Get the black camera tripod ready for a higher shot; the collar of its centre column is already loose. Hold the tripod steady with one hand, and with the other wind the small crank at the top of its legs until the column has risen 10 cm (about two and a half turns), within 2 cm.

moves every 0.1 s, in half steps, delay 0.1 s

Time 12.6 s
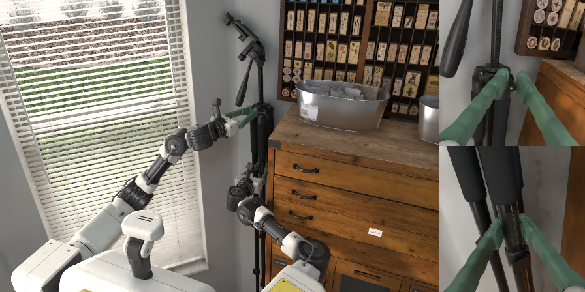C532 R534738591546505588589495454020e559740464 L523669581572500569569500428010e414729534

hold
L500500500500500500500
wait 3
L500498500
hold
R501500498
hold
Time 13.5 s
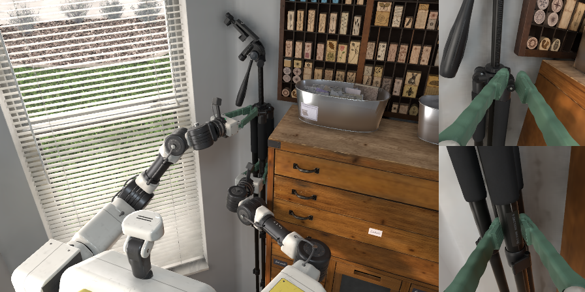C532 R535738591546505588589495454020e559740463 L523669581572500569569500428010e414728534

R501500498500500500536 L499500497500500500523
hold
hold
hold
hold
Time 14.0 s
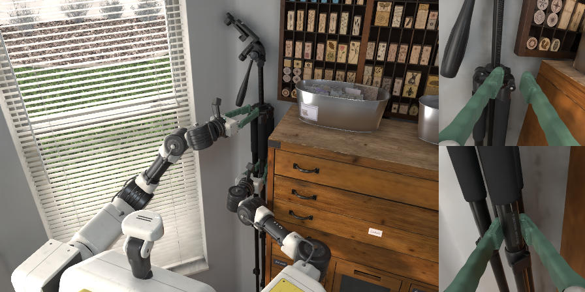C532 R535738591546505588589495454020e559740463 L523669581572500569569500428033e414728534

hold
hold
hold
hold
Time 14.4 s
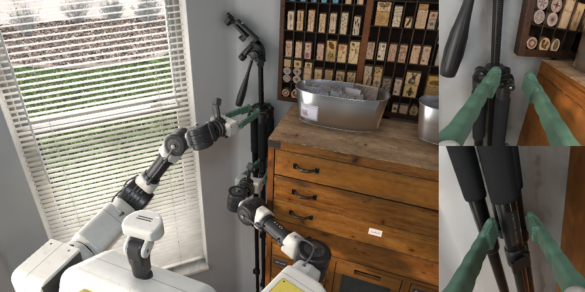C532 R535738591546505588589495454056e559740463 L523669581572500569569500428033e414728534

hold
R497500497 L498500499
R491498482 L484502490500498500500
R483496464 L468502476
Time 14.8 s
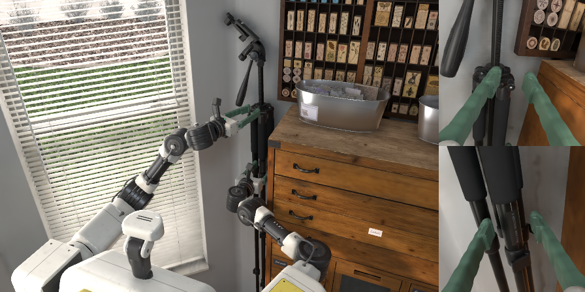C532 R534738590546506588589495454056e559740463 L523669581572500569569500428033e414729534

R470496445 L453502458
R462496434 L441500443
R462496427 L437500438
R463494430 L442500442499500502500e561538466
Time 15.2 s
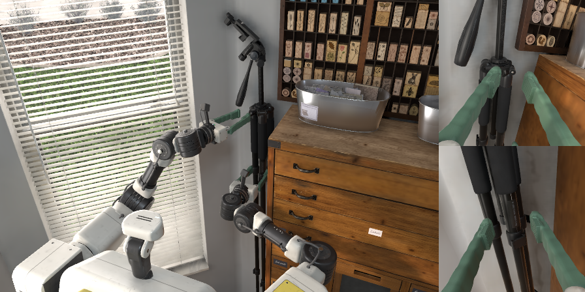C532 R527737576546505589589495454056e564739460 L510669569572499569569500428033e415736533

R472496446 L458500458499500502500e567528460
R484498467 L473500474
R492500487 L487502489
hold
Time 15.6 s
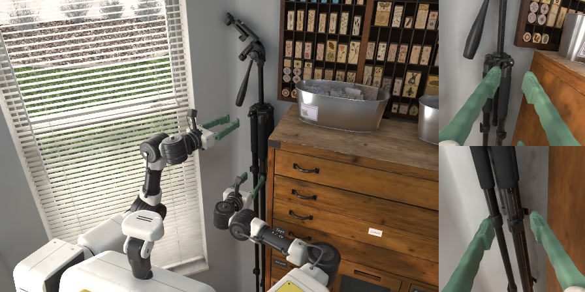C532 R523736568546505589589495454056e565739459 L503669562572499569569500428033e426741526

hold
R500500500 L500498500
hold
hold
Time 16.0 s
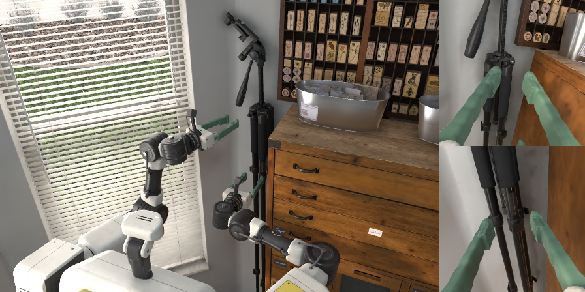C532 R522736568546505588589495454056e565739459 L503669563572500570570500428033e427741526

hold
hold
hold
hold
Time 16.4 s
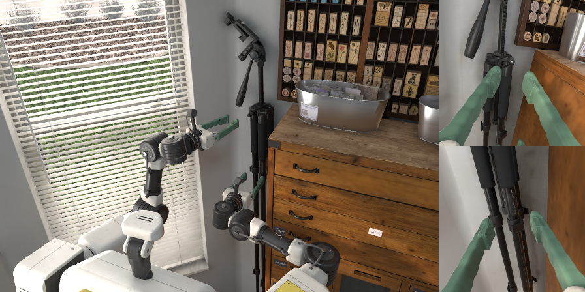C532 R522736568546505588589495454056e565739459 L503669563572500570570500428033e427741526

hold
hold
hold
hold
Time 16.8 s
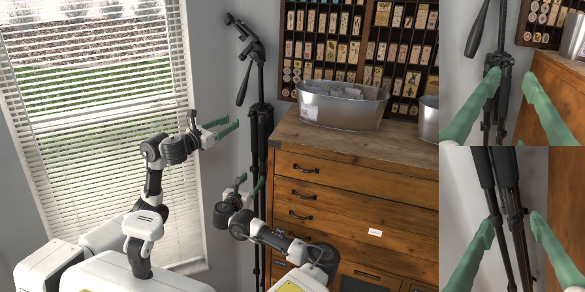C532 R523736568546505588589495454056e565739459 L503669563572500570570500428033e427741526

done
